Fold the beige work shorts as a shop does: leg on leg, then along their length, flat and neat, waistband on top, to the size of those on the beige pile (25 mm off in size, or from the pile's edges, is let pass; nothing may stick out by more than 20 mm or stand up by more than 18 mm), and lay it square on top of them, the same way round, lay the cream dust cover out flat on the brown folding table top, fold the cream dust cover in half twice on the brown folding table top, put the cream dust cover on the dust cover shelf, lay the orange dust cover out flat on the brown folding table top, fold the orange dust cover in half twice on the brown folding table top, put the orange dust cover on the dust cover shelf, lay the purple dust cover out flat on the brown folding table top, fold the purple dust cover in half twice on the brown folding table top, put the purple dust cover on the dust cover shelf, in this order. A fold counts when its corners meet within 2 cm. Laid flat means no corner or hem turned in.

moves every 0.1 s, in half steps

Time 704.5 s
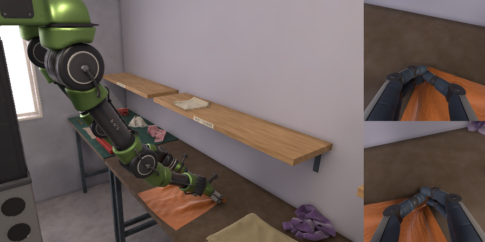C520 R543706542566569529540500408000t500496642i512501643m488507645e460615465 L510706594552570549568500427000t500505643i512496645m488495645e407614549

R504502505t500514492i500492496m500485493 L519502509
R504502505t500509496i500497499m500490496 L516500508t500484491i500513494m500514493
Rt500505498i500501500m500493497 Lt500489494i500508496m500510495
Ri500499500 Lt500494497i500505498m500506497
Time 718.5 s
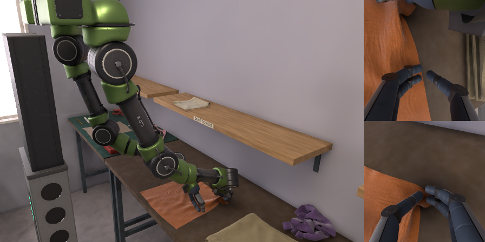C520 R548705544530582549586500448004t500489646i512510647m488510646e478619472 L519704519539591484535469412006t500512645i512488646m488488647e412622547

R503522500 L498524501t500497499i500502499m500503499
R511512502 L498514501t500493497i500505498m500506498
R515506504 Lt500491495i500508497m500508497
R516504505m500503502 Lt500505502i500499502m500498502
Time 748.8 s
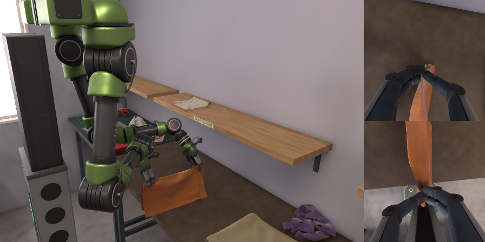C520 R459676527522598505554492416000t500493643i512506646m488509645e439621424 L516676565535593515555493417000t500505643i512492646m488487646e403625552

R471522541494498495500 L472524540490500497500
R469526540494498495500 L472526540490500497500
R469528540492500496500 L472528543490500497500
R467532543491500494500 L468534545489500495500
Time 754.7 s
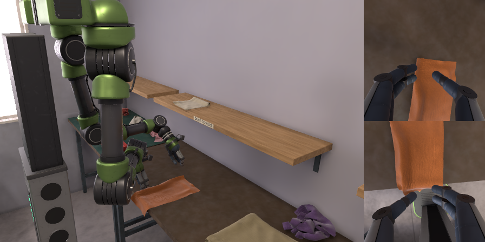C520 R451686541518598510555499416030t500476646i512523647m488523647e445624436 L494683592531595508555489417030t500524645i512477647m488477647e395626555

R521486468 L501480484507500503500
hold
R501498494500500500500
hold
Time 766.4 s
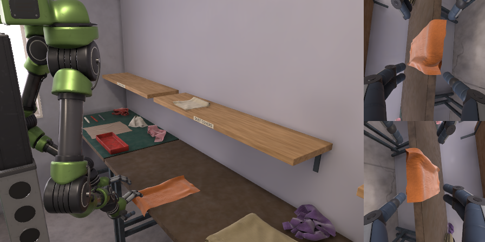C520 R444702526552537577533408522075t500453646i512545647m488545647e419617417 L427702554591538518466592478075t500547645i512455647m488454647e314615556

R497452502490496520500 L501450514486504515500
R503454510488494521500 L519446526483506517500
R510454520489492525500 L537444540480508520500
R513456528488492528500 L555440552478510521500
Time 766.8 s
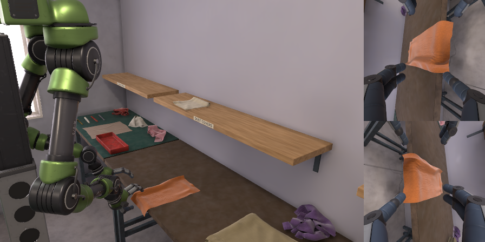C520 R444695528545548575543415529075t500453646i512545647m488545647e412616415 L430694558587548512457585471075t500547645i512455647m488454647e313614542

R516458533488492528500 L563442556478510521500
R519470536489492525500 L579460554481508519500
R521486539491494521500 L594480548485506516500
R522498541491496519500 L605496543488504514500
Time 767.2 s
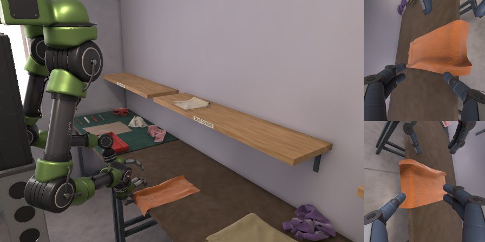C520 R447691533535558574553423535075t500453646i512545647m488545647e405618422 L443689566582557503447578465075t500547645i512455647m488454647e328620537

R522504541493498517500 L610504539489502513500
R523506542493498517500 L613506537489502513500
R521506542493498517500 L613506534489502513500
R522504544492498516500 L612506532489502513500
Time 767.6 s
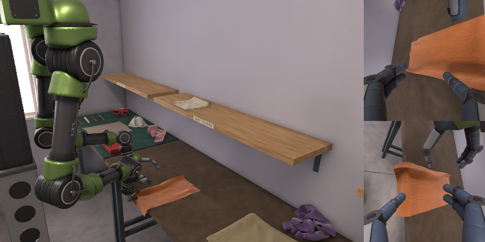C520 R450693540528564572560430539075t500453646i512545647m488545647e406622431 L460690572578563499442572461075t500547645i512455647m488454647e347625545

R521506542490498517500 L612508532489502513500
R522506541490498517500 L611508533489502513500
R521506539490498517500 L612508535489502513500
R521506539492498516500 L610506536491502511500
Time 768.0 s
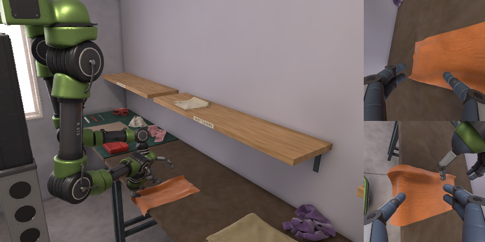C520 R454694546522569569565437543075t500453646i512545647m488545647e410624441 L478692577574567494437565458075t500547645i512455647m488454647e367626554

R521504539492498516500 L610506536491502511500
R522506541492498516500 L609506535491502511500
R521504539492498516500 L605504533491502511500
R514502529 L576502524
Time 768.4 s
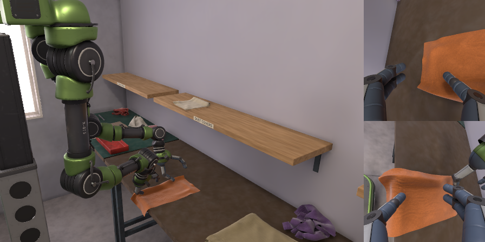C520 R457695553515574566570445546075t500453646i512545647m488545647e416626451 L495693582569571490433559456075t500547645i512455647m488454647e389621563

L542500514496500505500
hold
R497498500
L499496498
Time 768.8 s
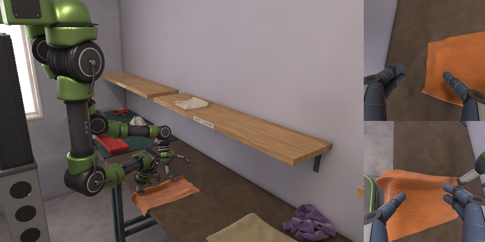C520 R458695554513575565571447547075t500453646i512545647m488545647e417626454 L499694584568572489432558455075t500547645i512455647m488454647e396617566

hold
R500502500t500503500i500496500m500496500 L500500500t500496500i500504500m500504500
R500510500t500511500i500488500m500488500 L500508500t500488500i500512500m500512500
R500518500t500511500 L500518500t500488500
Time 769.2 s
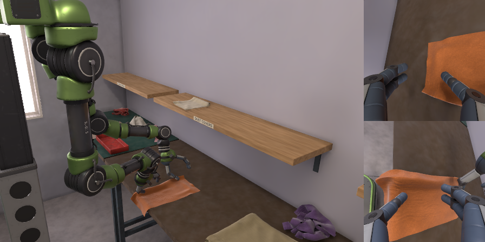C520 R458696554513575565571447547063t500459646i512539647m488539647e418626454 L499694584568572489432558455061t500540645i512462647m488461647e396617566

R499524498t500511500i500489500m500489500 L499526498t500489500i500510500m500511500
R499526498t500504499i500497499m500497499 L499530498t500496499i500503499m500503499
R499528498t500503500i500497500m500497500 L497532500t500497500i500503500m500503500
R497528500t500504499i500497499m500497499 L497532500t500496499i500504499m500503499
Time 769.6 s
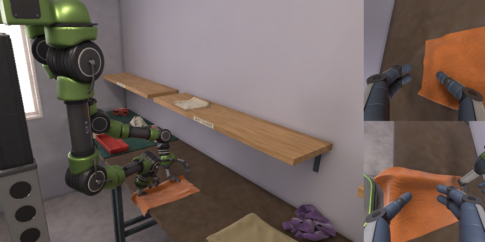C520 R458700554513575565571447547049t500466646i512532646m488532647e418626455 L499699584568572489432558455048t500532645i512468646m488468646e398616567

R497528500t500509498i500493499m500493499 L497532500t500491499i500507499m500508499
R497528500t500503500i500498500m500498500 L497530500t500498500i500502500m500502500
R496520501t500498501i500501501m500501501 L497520502t500503501i500499501m500499501
R495512504t500496501 L494510505
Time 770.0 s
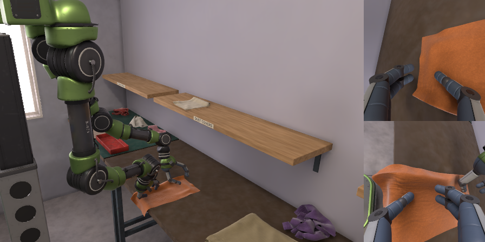C520 R458704554513575565571447547043t500470645i512530647m488530647e419626456 L499704584568572489432558455042t500530645i512471647m488470647e401615568

R493504507 L493502507
R491500509 L490500510t500501500i500499500
R491500511 L490500510
R491500511 L491500511
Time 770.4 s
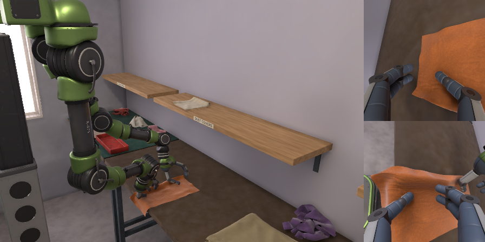C520 R457704556513575565571447547044t500470645i512530647m488530647e419626457 L498704585568572489432558455044t500531645i512470647m488470647e400615568

R492500513 L491500511
R491500511t500497501 L491500511
R491500511 L491500511t500502501
R491500511 L490500510
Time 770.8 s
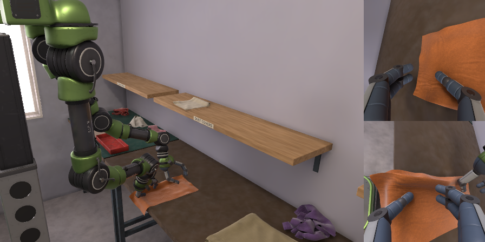C520 R456704557513575565571447547044t500469645i512530647m488530647e420626458 L497704587568572489432558455044t500530645i512470647m488470647e400615569

hold
L495500504
Rt500497500 Lt500503500
R497500500
Lt500504500
hold
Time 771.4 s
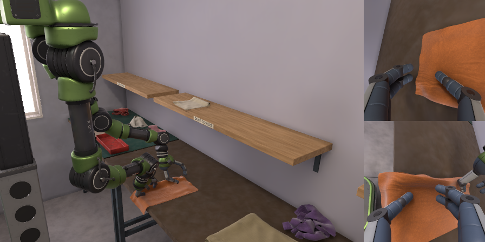C520 R455704558513575565571447547045t500469645i512530647m488530647e420626458 L496704588568572489432558455044t500531645i512470647m488470647e400615569

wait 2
R495500504
R493502507 Lt500504501
R490502510t500497501
R491502511
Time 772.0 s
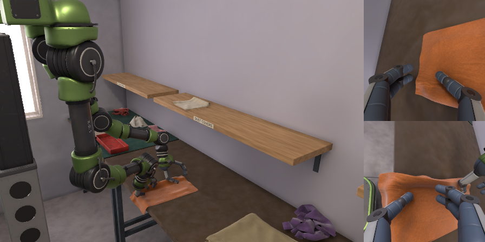C520 R454704559513575565571447547045t500469645i512530647m488530647e420626459 L496704588568572489432558455045t500531645i512470647m488470647e400615569

R489502513
R492502513
R493500510t500496501
hold
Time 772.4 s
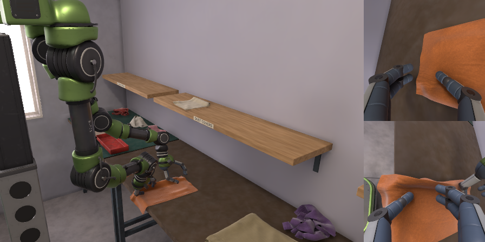C520 R453704561513575565571447547044t500469645i512530647m488530647e421626460 L496704588568572489432558455045t500531646i512470647m488470647e400615569

Rt500495501
hold
hold
R496484498t500487500i500508500m500508500 L495480496t500513500i500492500m500492500
R496464495t500477499i500515500m500515500 L492460496t500522499i500485500m500485500
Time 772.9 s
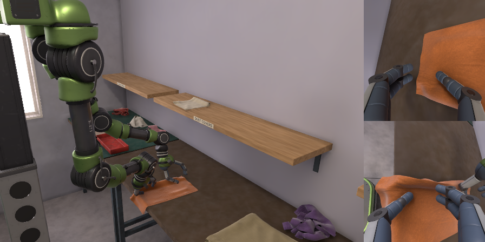C520 R453704561513575565571447547048t500467646i512532647m488532647e421626460 L496703588568572489432558455048t500534646i512468647m488468647e399615569

R494448492t500476499 L489442495t500523499
R495442489t500488499 L484436495t500510499
R489454478502500496500t500502500 L459448488502500496500t500498500
R487470468506502491500t500507501 L432466478505500494500t500494501
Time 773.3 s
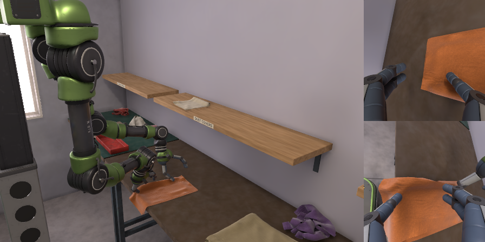C520 R452696560514575565570446547081t500447645i512545647m488545647e419626456 L494695587568572490432558455080t500552645i512455647m488455647e392619566

R483484460508502487500 L409480470507498490500t500495501
R482490454508502484500t500503500 L397486466511498487500t500497500
R479492451508502484500 L392488467511498487500
R481492450510502483500 L391490465511498487500
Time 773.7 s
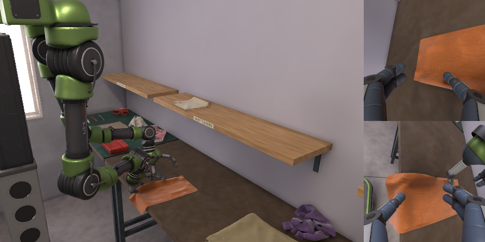C520 R450694553520571568567440544075t500453646i512545647m488545647e414626447 L479692583572569493436564457075t500547645i512455647m488455647e374625557

R481492450510502483500 L392490467511498487500
R482494451510502483500 L393492464511498487500
R481494450508502484500 L393492464511498487500
R481492450507502483500 L391492465511498487500
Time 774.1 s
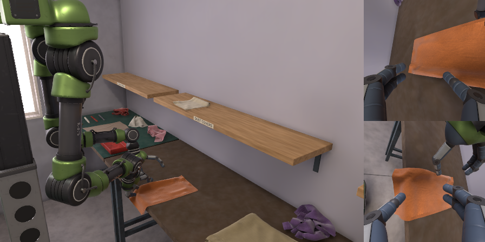C520 R447693546527565571561432540075t500453645i512545647m488545647e411623436 L462691578577564498440570461074t500547645i512455647m488455647e354626548

R479492451507502483500 L392490467511498487500
R479492451510502483500 L392488467511498487500
R481492450510502483500 L394488466511498487500
R482494451510502483500 L397492464511498487500
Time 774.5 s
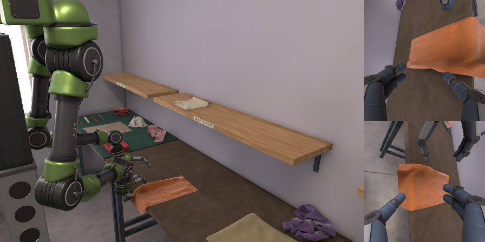C520 R444692538533560573555425536075t500453645i512545647m488545647e409620425 L446689573581559502446576464075t500547645i512455647m488455647e337623538

R482502459510502483500 L408506458511498487500
R483514466509502481500 L422522450511498485500
R482526471509504481500 L433536445513496483500
R481532474509504481500 L439542443514496482500
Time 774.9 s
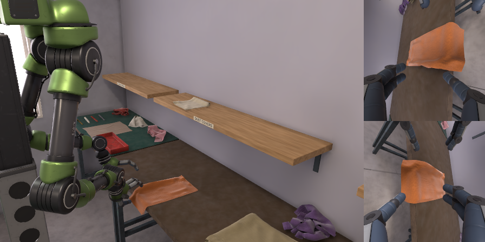C520 R442693532540553575548418532075t500453645i512545647m488545647e411617418 L432691566585552507452582468075t500547645i512455647m488455647e322617531

R482532476510504480500 L441544442515496484500
R484534477511502482500 L443544445513496483500
R489536485510502483500 L461544459511498485500
R499540496509500486500 L482544476509500486500
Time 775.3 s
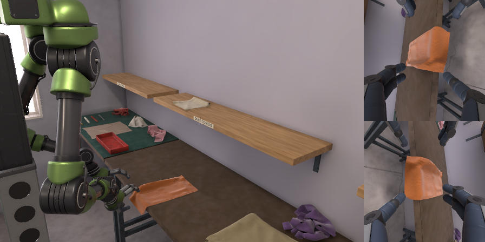C520 R439698528546544577540412526075t500453645i512545647m488545647e419616415 L424698557589544512460588474075t500547645i512455647m488455647e311612538

R507544503507500490500 L501544487508500487500
R511546505507500490500 L511544492507500490500
R511546505507500490500 L513546493507500490500
R512544506507500490500 L514544495507500490500
